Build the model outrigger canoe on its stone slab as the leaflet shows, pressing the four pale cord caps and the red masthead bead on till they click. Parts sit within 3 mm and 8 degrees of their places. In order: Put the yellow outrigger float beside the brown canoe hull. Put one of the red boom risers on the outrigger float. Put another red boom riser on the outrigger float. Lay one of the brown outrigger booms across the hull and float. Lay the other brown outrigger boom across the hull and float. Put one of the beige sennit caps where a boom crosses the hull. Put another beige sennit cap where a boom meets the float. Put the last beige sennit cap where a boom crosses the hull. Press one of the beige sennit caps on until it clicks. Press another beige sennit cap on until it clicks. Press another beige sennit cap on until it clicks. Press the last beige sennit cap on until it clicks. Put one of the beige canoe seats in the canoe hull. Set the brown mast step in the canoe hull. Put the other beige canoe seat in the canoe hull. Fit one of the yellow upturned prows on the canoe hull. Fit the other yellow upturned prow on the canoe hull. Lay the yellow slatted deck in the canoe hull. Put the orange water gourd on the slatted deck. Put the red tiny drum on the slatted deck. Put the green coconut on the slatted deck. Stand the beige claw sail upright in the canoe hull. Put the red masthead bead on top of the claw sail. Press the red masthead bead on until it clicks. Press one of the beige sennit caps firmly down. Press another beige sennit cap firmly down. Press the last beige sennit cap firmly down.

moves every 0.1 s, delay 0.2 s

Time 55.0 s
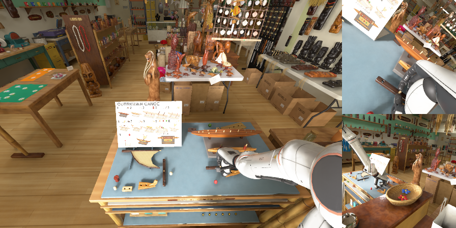C538 R574678358500600501499499600000t525550654i526582656m509562596r486557585l470557577e558534266

R505475504500505501500
R507478506499507500500m500501497r499502498l500501497
R508480507499508500500
R508483507500508500500m500502498r500502499l500501499
R509486507500509500500
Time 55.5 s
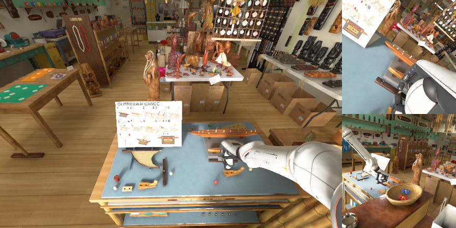C538 R576665361500600500508500600000t525550654i527582657m509562590r486559580l469559573e554532255

R509489507500509500500
R509489508500509500500
R509491508500510500500
R510492508500511500500
R510494508500511499500
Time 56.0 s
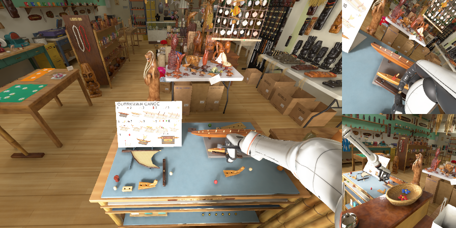C538 R581658365499600500525500597001t525550654i527582657m509564589r486560580l469560572e553531253

R511494509500511499500
R513494511500512500500
R514494512500514500500
R516495514500516499500
R518496515500518499500
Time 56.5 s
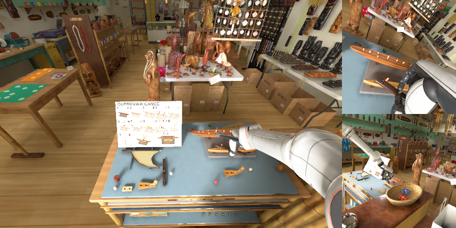C538 R586655370499600500543500590001t525550654i527582657m509564589r486560580l469560572e553532256

R519497516500520499500
R518498516500519499500
R518499517500519499500
R518500516500519499500
R518500516500519499500
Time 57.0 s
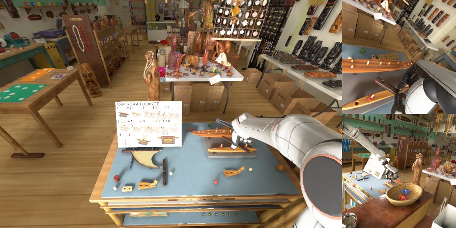C538 R597654379499600500573501568001t525550654i527582657m509564589r486560580l469560572e555534266

R518499516500520499500
R517500516499519499500
R517500516499519499500
R518501515500519499500
R518501515500519500500
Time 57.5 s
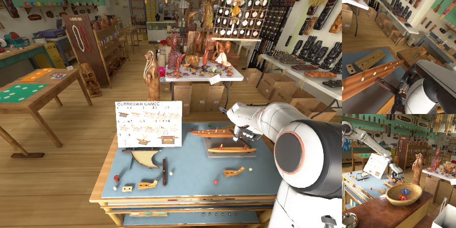C538 R607654388499600500593501538001t525550654i527582657m509564589r486560580l469560572e558540281

R517503515500518500500
R515504514500516499500
R512506510500513499500
R507507506500508500500
R504506502500504500500
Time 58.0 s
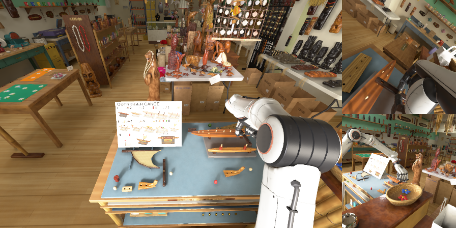C538 R616656397500600500600500505001t525550654i527582657m509564589r486560580l469560572e561549296

hold
hold
R500499499
hold
R500500499
R499502498501502499500t502508497r499501499
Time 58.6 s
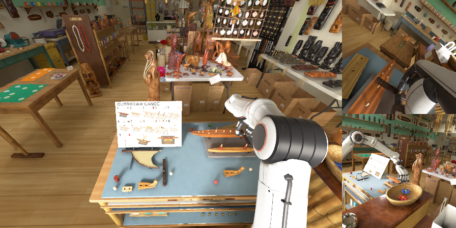C538 R617658398499600500600501499001t525550654i527582657m509564589r486560580l469560572e562553300

R499504498
R500506498
R500509499
R500512499
R500511499
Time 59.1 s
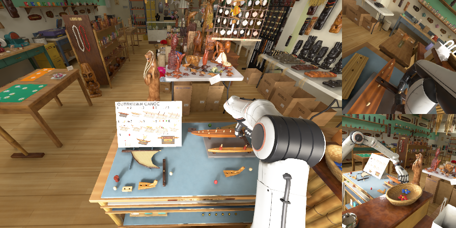C538 R617660398500600500600500497001t525551654i527582657m509564589r485561579l469560572e562553301

R501508499
R500505499
hold
R500500498
hold
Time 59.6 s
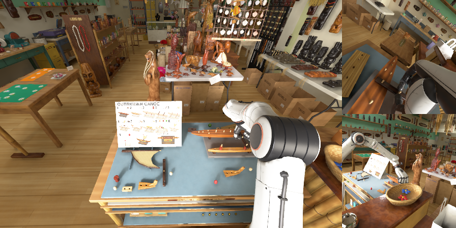C538 R617665398500600500600500497001t525551654i527582657m509564589r485561579l469560572e563555303

hold
R500499499t501504498i500496498
R500498499t499500500i500499500
Rt500499500i500501500
Rt500498500i500502500
Ri500502500
Rt500497500i500503500
Rt500495500i499505500m500498506r500498505l501497503
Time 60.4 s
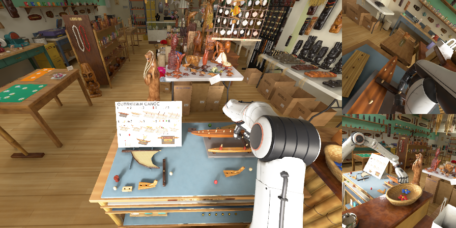C538 R617665398500600500600500497004t525549654i526584657m509564589r485561579l469560572e563555303

Rt500496500m500499508l500498504
Rm500499508r501496506l501497508
R500498499m500500509r500499507l501499505
R500491498t500498500i499502499m500499508r500499506
R498482497r500501505l501500502
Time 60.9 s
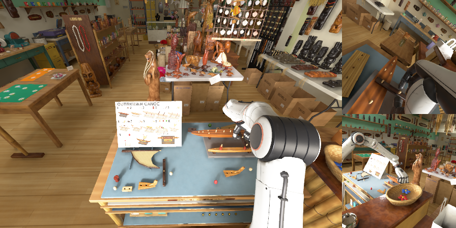C538 R617665398500600500600500497011t525544654i525589657m509562597r486558585l469557577e563555303

R488475493m500500503r500500503l500500502
R475474488r500500503l500500502
R464483482l500500502
R457493479
R453501478499499501500l501499502
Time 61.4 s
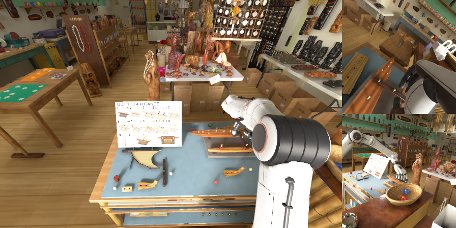C538 R612656395501600501600500497014t525542654i524591656m509562605r486557593l469556582e559550297

R451505477
R451507476
R450507475
R450506475499499501500
R451506476
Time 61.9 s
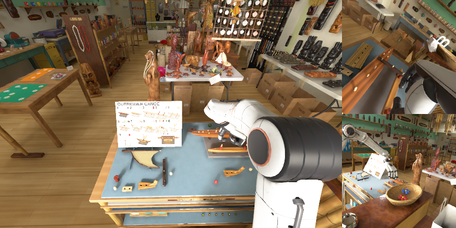C538 R586656384501600501600499498014t525542654i524592656m509562605r486557594l470555585e550543288

R451507476499499501500
R451507476
R450507476
R450507476
R451507476499499502500
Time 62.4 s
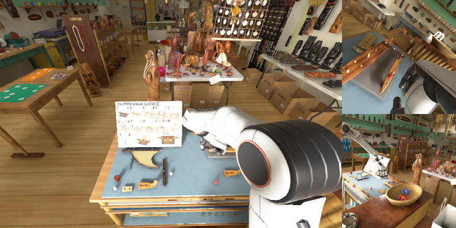C538 R559659372501600501600499500014t525542654i524592656m509562605r486557594l470555585e542539281

R450507476
R451506477499499501500
R450507476
R451508476
R451508476499499502500
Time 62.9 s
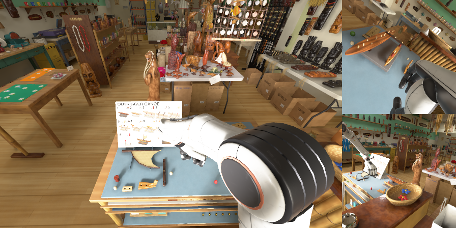C538 R534663361501600501600499501014t525542654i524592656m509562605r486557594l470555585e533539277

R451508477
R453509478
R460515481
R468519485499499501500
R480519491
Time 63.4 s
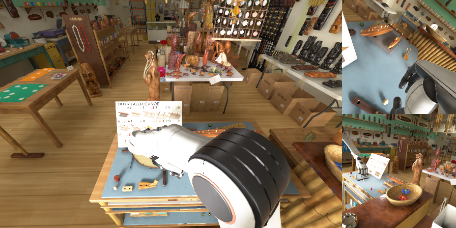C538 R505667348501600501600499502014t525542654i524592656m509562605r486557594l470555585e523542277

R492515495
R498508499
hold
hold
hold
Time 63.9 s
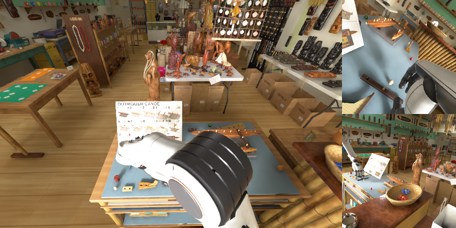C538 R495676344501600500600499502014t525542654i524592656m509562605r486557594l470555585e516546279

hold
hold
R501500500
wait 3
R501508499
R501516499
R501519500
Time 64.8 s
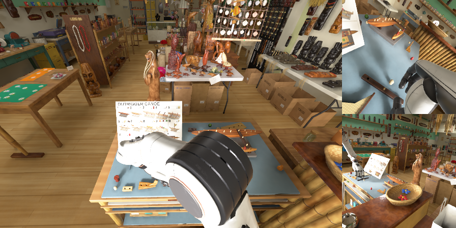C538 R495676344500600500600500503014t525542654i524592656m509562605r486557594l470555585e516546279

R501515500
R501508499
hold
Ri500500501
hold
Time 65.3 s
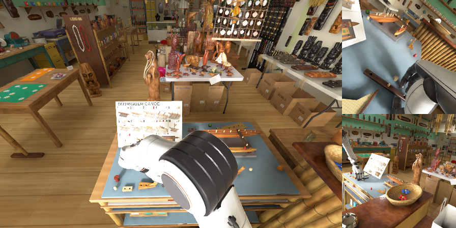C538 R495684344501600500600499502014t525542654i525591656m509562605r486557594l470555585e513549282

Rt500503500i500498501
Rt500505501i501496501
Rt500504500
Rt500503500i501495500
Rt500502500i500495500
Ri500495500
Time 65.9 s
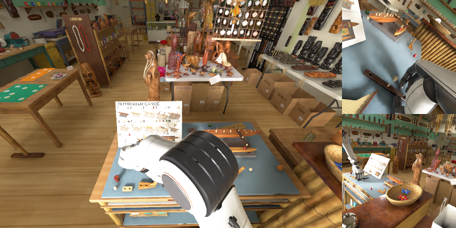C538 R495683344501600500600499502008t525546655i525589657m509562605r486557594l470555585e513549282

Rt500503500i500495500
Ri500495500
Rt500504500i501495500
Rt500502498i501497498m500500499r500500499l500500499
Rt501509495i502491495m500500496r500500496l500501497
Rt502515492i503486492m500499495l501501496
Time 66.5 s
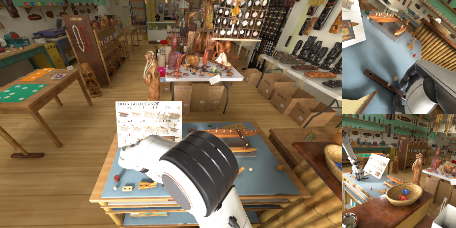C538 R495683344501600500600499502003t525549655i525583657m509562605r486557594l470555585e513549282

R501498500t502516492i503485492m500500495r500500496l501501496
R502492501i502484492m500500495r500500496l501501496
R505485502t502516493m500500496r500500496
R516479507m500500496r500501496l501501497
R528477513m500500496r500501496l500501497
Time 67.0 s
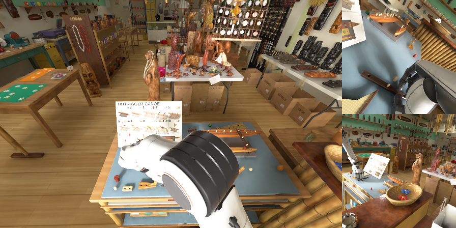C538 R495683344500600500600500503000t525550654i527582656m509562599r486557588l470557579e514548282

R538480519500501500500m500500496r500501496l500501497
R542485522m500500496r500501496l500501497
R545487523
R545488523m500502498r499502498l500501498
R545488523501501499500
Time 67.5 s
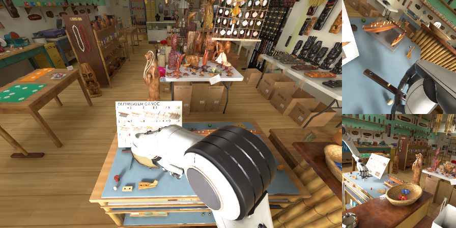C538 R508673351500600500600500502000t525550654i526582656m509562593r486558583l470558575e524543280

R545488523
R546488523m500501499r500502499
R545488523
R545488523501501499500
R545488523
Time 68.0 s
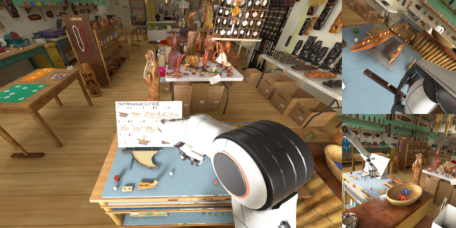C538 R533667363499600499600501501001t525550654i526582656m509563590r486560580l469559572e534541281

R545488523
R545488523
R545488523501501499500
R544488523
R541491521
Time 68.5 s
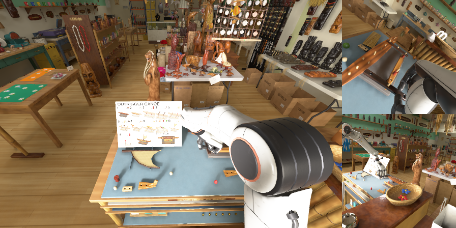C538 R560660377499600499600501501002t525550654i526582656m509564589r486561580l469559572e542541285

R535495517
R523501511
R512505505
R504504501
hold
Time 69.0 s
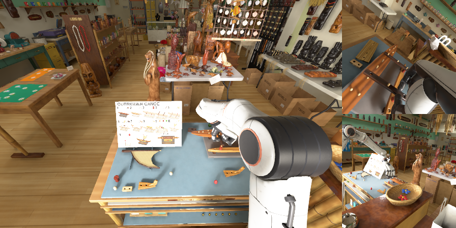C538 R579657387499600499600501500002t525550654i526582656m509564589r486561580l469559572e548544290

hold
hold
R500501499501501499500
R499503499502501498500
R499505498
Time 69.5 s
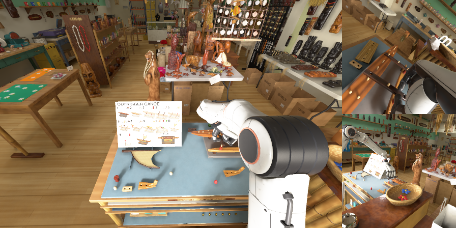C538 R580658388500600500600500500002t525550654i526582656m509564589r486561580l469559572e548545291

R500507498
R500510499
R500512499
R500510499
R501506499
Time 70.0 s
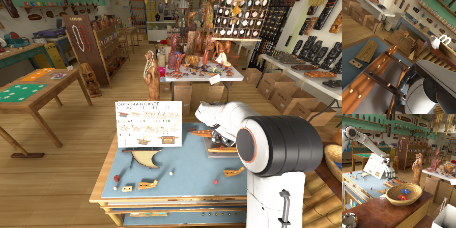C538 R580661388502600502600499499002t525550654i526582656m509564589r486561580l469559572e548546293

R501502499
hold
hold
R500499499t501508497i502491496
R500498499t500500501i500499500
Rt500499500i500501500
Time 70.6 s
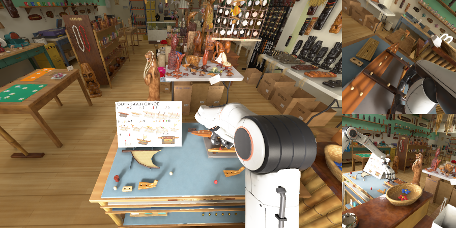C538 R580665388502600502600499499002t525550654i526582656m509564589r486561580l469559572e548547294

Rt500498500i500502500
Rt500498499i500502499
Rt500497499i499502499
Rt500495500i499505500m500498506r500497504l501498504
Rt500497500m500499508r500496505l500498504
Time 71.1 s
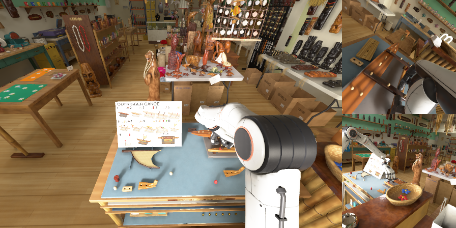C538 R580665388501600502600499499006t525547654i526584656m509564589r486561580l469559572e548547294

R501498498m500500508r500497509l501497508
Rm499500508r500499507l500499505
Rt500500501m499499507r500500506l500500504
R500499498m500500503r500500503l500500502
Rm500500503r500500503l501500502
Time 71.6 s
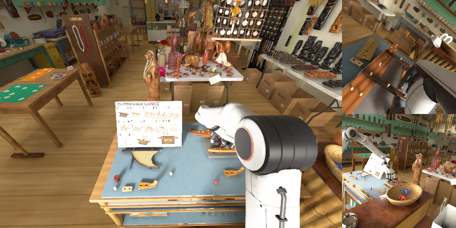C538 R580665388501600502600499499011t524544654i525589656m509562601r486557590l469556580e548547294

Rm500500503l501500502
R500495498t500499500i500501500r500500502l501500502
R499487498
R490481495500499500500l500499501
R475481489499497500500
R461486484500494500500
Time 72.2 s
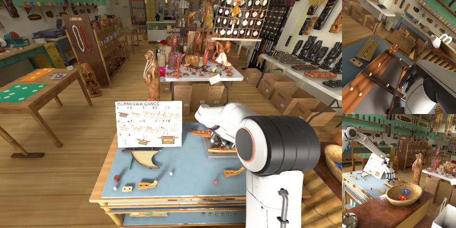C538 R580662388501600502600499499012t524543655i525591657m509562605r486557594l470556584e548546292

R454495480500493500500
R451500479499493501500
R450502479499493501500
R450502479499493501500
R450502479499493501500
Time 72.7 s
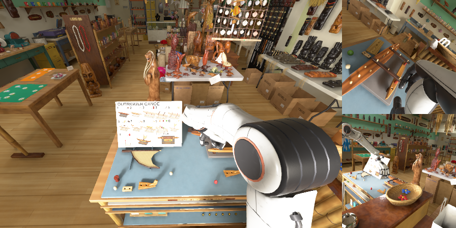C538 R559657380502600502600498509012t524543655i525591657m509562605r486557594l469555584e542540283

R449501480499493501500
R449502479499493501500
R450502480499493502500
R450502479499493502500
R449502479499493501500
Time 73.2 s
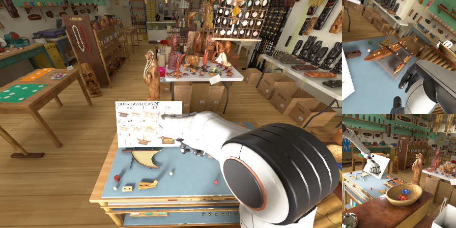C538 R534658371502600502598498521012t524543655i525591657m509562605r486557594l470555584e534539277

R450502480499493501500
R450502480499493502500
R449502480499493502500
R449502480499493501500
R449502480499492501500
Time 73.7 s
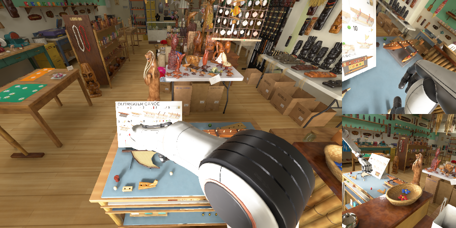C538 R503659359502600501594498535012t524543655i525591657m509562605r486557594l470555584e526539273

R450502480499492502500
R449502480499493502500
R450502480499493501500
R450502480499493501500
R450502481499493501500
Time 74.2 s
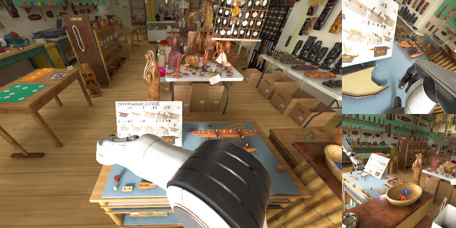C538 R475660349501600501588499547012t524543655i525591657m509562605r486557594l470555584e515542271

R450503481499492502500
R452507481499492502500
R454512482499493501500
R461520485499495501500
R470527489500496502500
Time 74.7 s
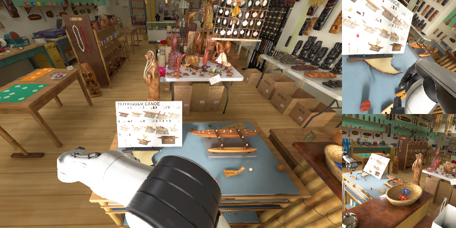C538 R448662338501600500581499559012t524543655i525591657m509562605r486557594l470555584e503549270

R482527494500497502500
R492521497
R498513500
hold
hold
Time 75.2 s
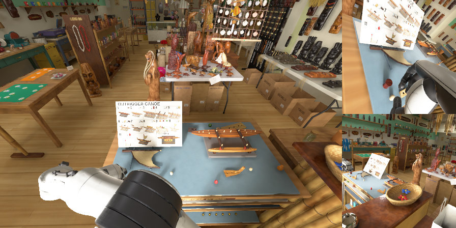C538 R434674333501600500577499564012t524543655i525591657m509562605r486557594l470555584e492558270

hold
hold
hold
R502500501
hold
hold
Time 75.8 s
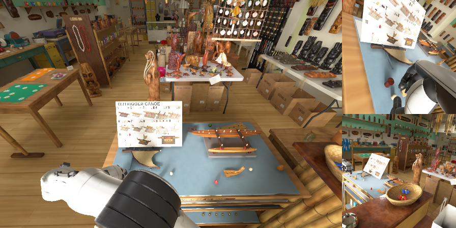C538 R433676334500600500577500564012t524543655i525591657m509562605r486557594l470555584e492558270

hold
R500507500
R500515500
R500518499
R500514499
R501508500
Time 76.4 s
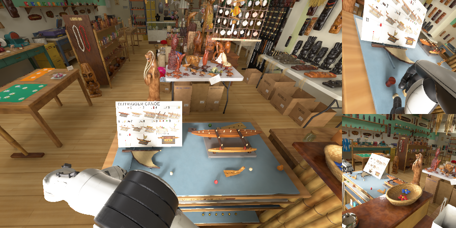C538 R433680334500600500577500564012t524543655i525591657m509562605r486557594l470555584e490560271

hold
hold
Rt500503500i500498501
Rt500505500i500496501
Rt500505500
Ri501495500
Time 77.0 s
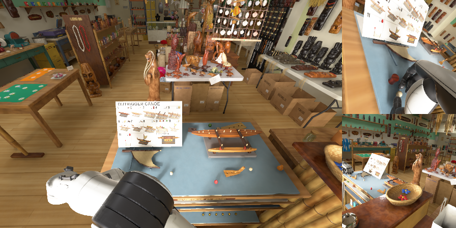C538 R433684334500600500577500564011t524543655i525590656m509562605r486557594l470555584e489562272

Rt500502500i501494500
Rt500502500
Rt500503500i500495500
Rt500503500i500495500
Rt500499499i500499499
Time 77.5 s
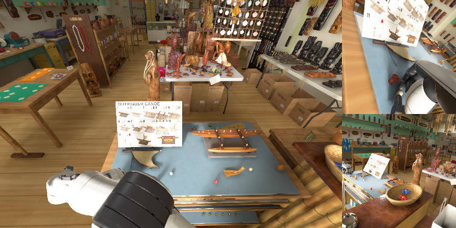C538 R433684334500600500577500564003t524549655i526585657m509562605r486557594l470555584e489562272

Rt501502498i501497498m500500498r500500498l501500499
Rt501506496i501494496m500499495r500500496l501501496
Rt501508496i501492496r500500496
R502498500i501493497m500500495r500500496l501501496
R503491501t501508498m500500495r500500496l501501497
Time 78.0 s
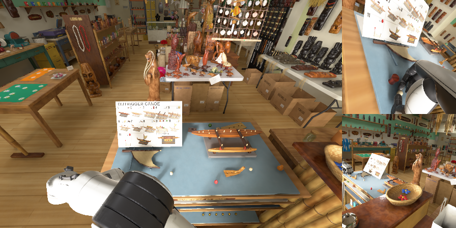C538 R433684334500600500577500564001t525550654i526583656m509562604r486557593l470555583e489562272

R507483503m500500496r500500496l501501497
R520479510t501508497i501493497m500500496r500501496l500501497
R534480518500501499500t500505498i501495499m500500496r500501496l500500497
R543485524t500504498i500496499m500500496r499501496l500501497
R546489526500502499500i501495498m500501496r499501496l500501497
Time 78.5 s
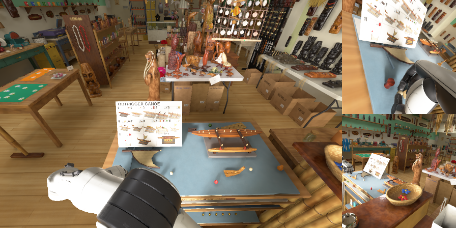C538 R437678336500600500577500564000t525551654i526581656m509561595r486557586l470557577e493557271

R548492526501502499500t501506498i501494497r499501497
R549492526501502499500t501507497i501493496m500502498r500502498l500501498
R550492526501502499500i501492496l500501499
R550492527501502499500t501508497r500502499
R549492527501502498500
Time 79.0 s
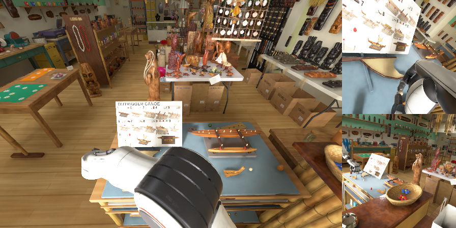C538 R462672349501600500579500562000t524551654i526582656m509563590r486559580l469559573e507548274

R549492527501502498500
R548493527501502499500
R549492527502502499500
R550492527502502498500
R549492526501502498500
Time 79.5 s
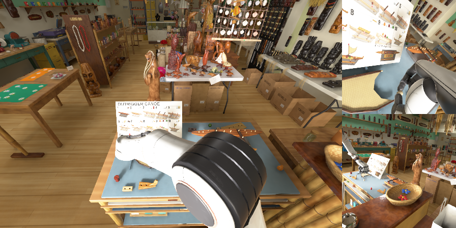C538 R486669362501600500580499560000t524551654i526581656m509564589r486560579l469560572e520543277

R549492527501502498500
R549492527502502498500
R550492527502502499500
R550492526501502499500
R548491526501502498500
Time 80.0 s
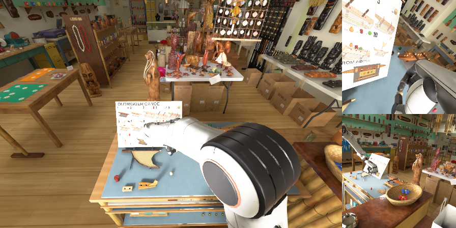C538 R515664378503600501582497557000t524551654i526581656m509564589r486561579l469560572e529541280

R548492527502502498500
R549492527502502499500
R549492527502502499500
R549491527502502498500
R548492526501502498500
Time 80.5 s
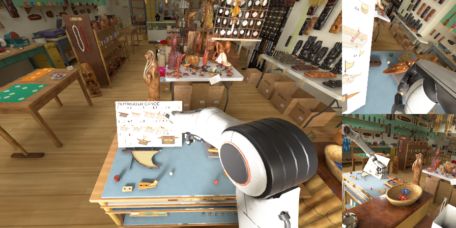C538 R539661391504600501584496554000t524551654i526581656m509564589r486561579l469560572e538542285

R549492526501502499500
R548492527502502499500
R545494525
R539498521502502498500
R527502514
